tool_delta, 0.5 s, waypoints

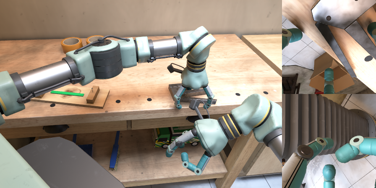R 90 477 321, -81 58 -8, 58 82 6, 10, tips 0 0 146, 17 9 109, -17 10 108. L 198 507 569, 10 99 4, 6 -5 100, 103, tips 0 71 147, 46 -27 146, -47 -27 146. Camera 527, 1 64 76, 100 -2 0

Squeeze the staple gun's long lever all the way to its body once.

R500500500500500500501t500500500i500500500m500500500 L500500501500500500492t500490500i498501500m500499500
